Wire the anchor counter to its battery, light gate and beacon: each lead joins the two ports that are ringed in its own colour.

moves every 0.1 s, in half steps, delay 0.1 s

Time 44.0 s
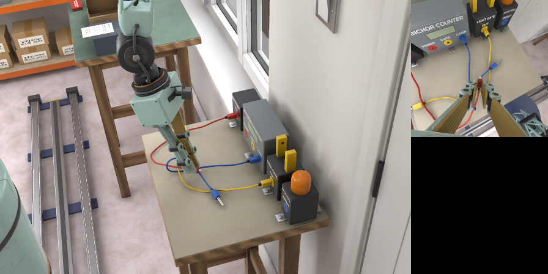C540 R477723493528596492477498403013e462525511

R536498561504462498500
R539498564504462498500
R546500563503464501500
R554502562503466501500
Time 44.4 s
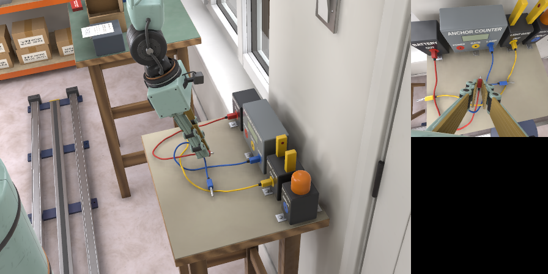C540 R485722507529596500505499400013e463524509

R562504556503470501500
R566506549504478498500
R555506534504488498500
R539504521504494498500
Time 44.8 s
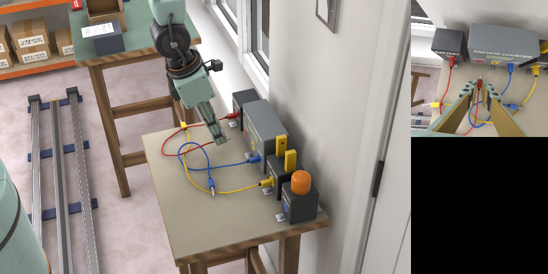C540 R498724519528596506524499403013e468525506

R521502509
hold
hold
hold
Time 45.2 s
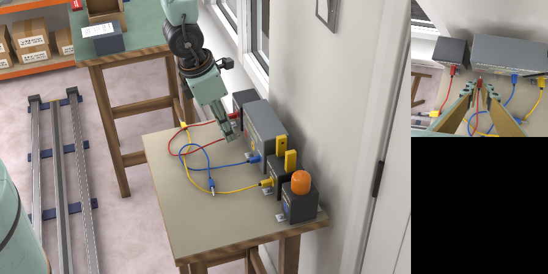C540 R502724520528596508526500403013e470526505

R500500500
hold
hold
R508500503
R515500505
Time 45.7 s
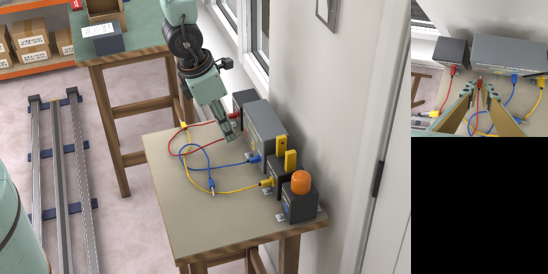C540 R502724520528596508526500403013e470526505

R521500504
R525498507
R522498506
R519500505
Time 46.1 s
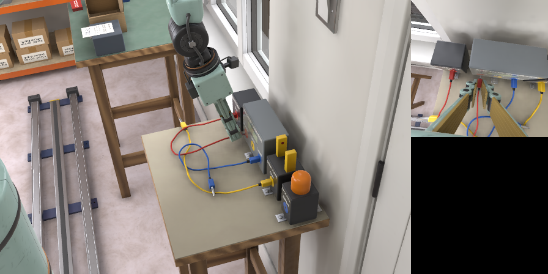C540 R506724522528596508526500403013e472526503

R522500506
R525500507
R522502506
R515502505
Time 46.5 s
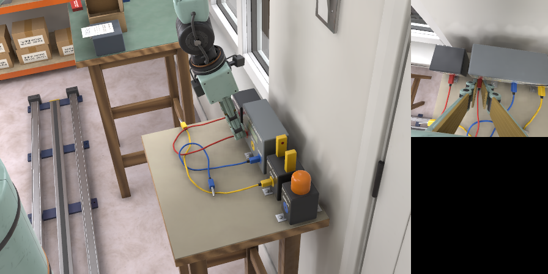C540 R508724522526596507526500404013e473526502

R508502503
R500500500
R498500501
hold
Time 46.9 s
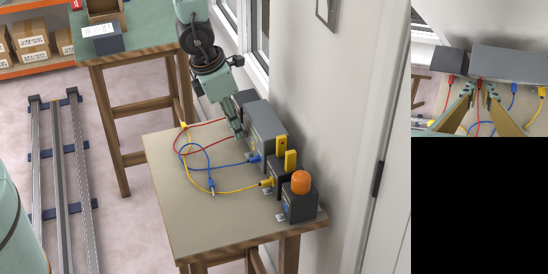C540 R508724522528596508526500403013e472527503

hold
R502500499500500500523
hold
hold
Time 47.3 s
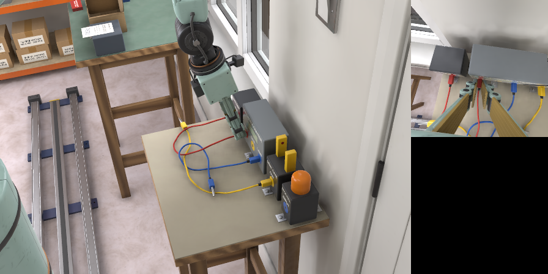C540 R508724522528596508526500403014e472526503

hold
hold
hold
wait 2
R493486499500498500500
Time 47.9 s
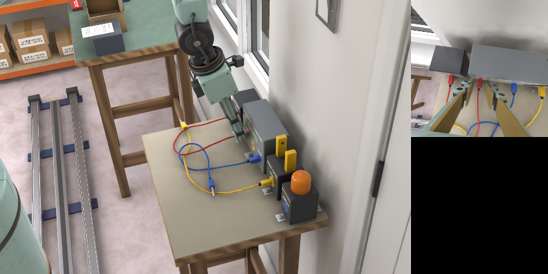C540 R508724522528596508526500403036e472526503

R484464498500494500500
R477454501500486500500
R472466505500474500500
R472484510500466500500
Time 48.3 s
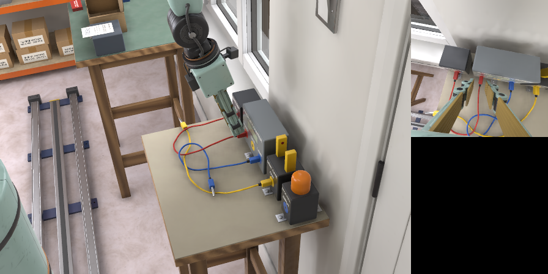C540 R504716523528595511537500407036e469519501

R472494510498464501500
R477498512500464500500
R477500512501464502500
R476500510501464502500
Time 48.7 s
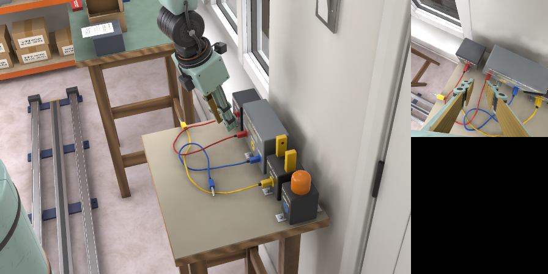C540 R498715525524595517560499420036e468518500

R476500510501464502500
R475500513501464502500
R477500512501464502500
R474500511501464502500
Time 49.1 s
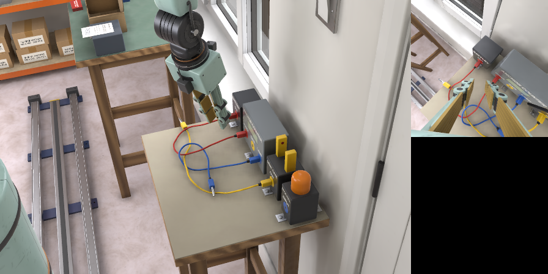C540 R493715527519596523580499440036e469517499

R476500510501464502500
R476500510503464501500
R474500511503464501500
R474500511501464502500
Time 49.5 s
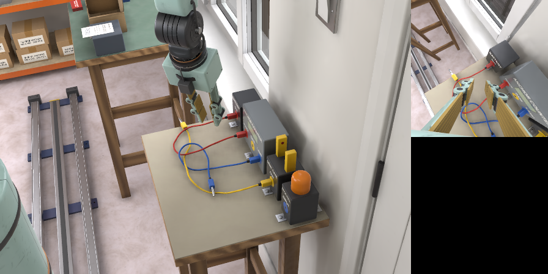C540 R488715530512595527593499463036e470517499

R475500513501464502500
R477500512501464502500
R476502510501464502500
R474502511501464502500
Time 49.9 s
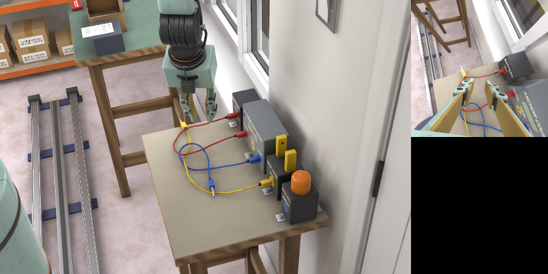C540 R482715532504596529599499490036e470517498

R474502511501464502500
R474502511501464502500
R472506511501464502500
R471510514501466502500
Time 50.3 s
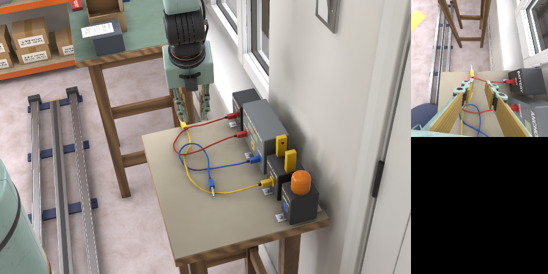C540 R477716535496596529599499517036e470518499

R474514515501470502500
R478516514501478502500
R483520511501486502500
R489518509
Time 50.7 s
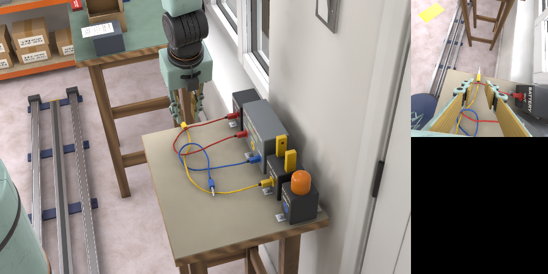C540 R472719538490596528594500534036e469522503

R495510504
hold
hold
R501500502
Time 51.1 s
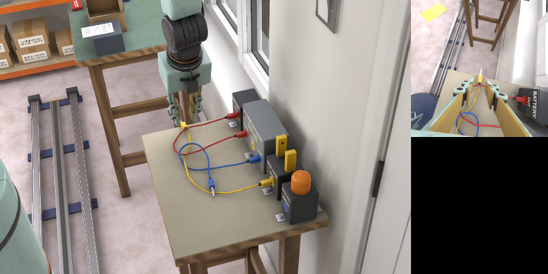C540 R471721538490595528594500534036e469523504

hold
hold
hold
R496514512500498500485
R492528523500496500500
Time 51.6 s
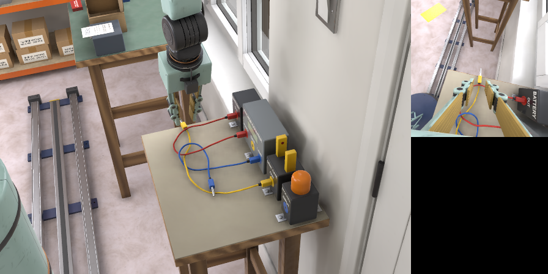C540 R471722539490595528594500535036e469524504

R493538525
R495536515
R500530504
R502524495
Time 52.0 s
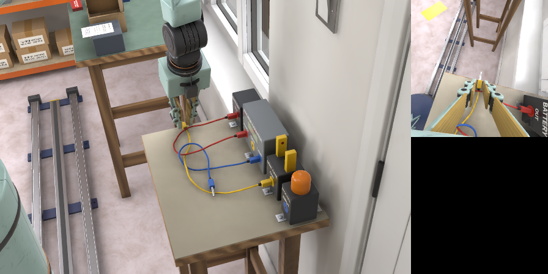C540 R470730543489596527593500536021e470532509

R503512492
hold
R501500497
hold
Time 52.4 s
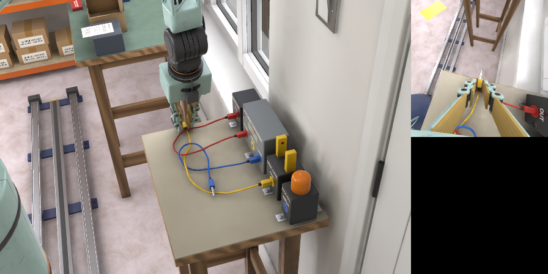C540 R470731542489595528593500536021e471533509

hold
R501500502500500500479
hold
hold
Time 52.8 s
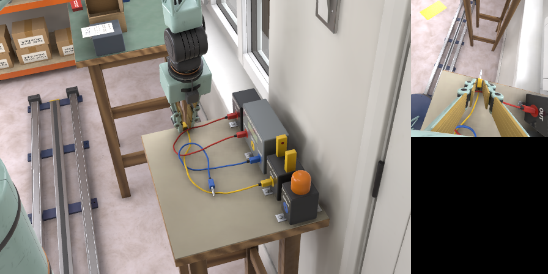C540 R470731542489595528593500536015e471533509

hold
hold
hold
R475488493500502500500
R453478485500508500500
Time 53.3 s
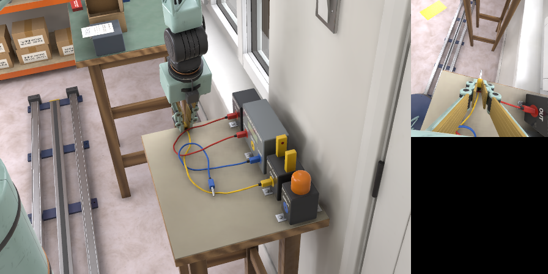C540 R470731542489595528593500536013e470532509

R444478480502516499500
R448488474500524500500
R454492467499530503500
R460490460499534503500
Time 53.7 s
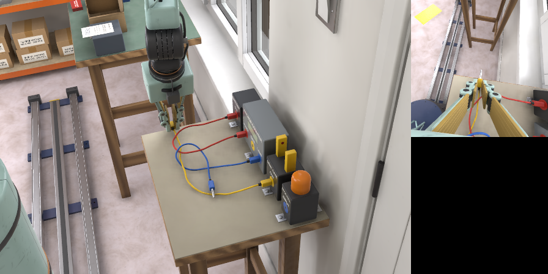C540 R458727537494595530598499522013e463528512

R471490456498538501500
R481490454498538501500
R490490454498538501500
R498490458498538501500
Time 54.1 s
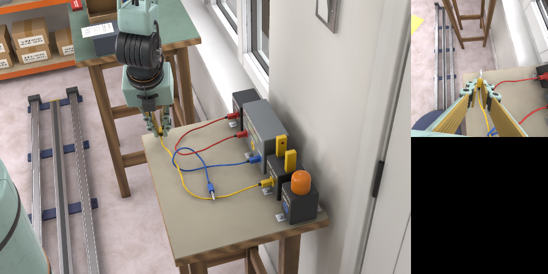C540 R453724527502595531600500494013e461527514

R505490459498538501500
R509490459497538499500
R516492461497538499500
R521490463497538499500
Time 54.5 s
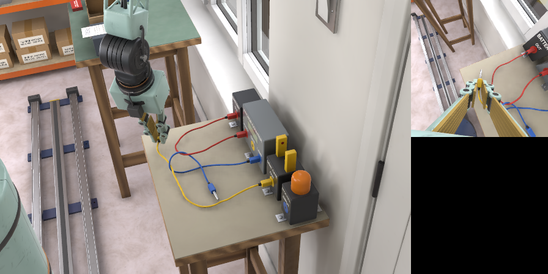C540 R454722518510595529594501465013e461526513

R529490464497538499500
R532490467499538498500
R537492469499538498500
R542492470497538499500
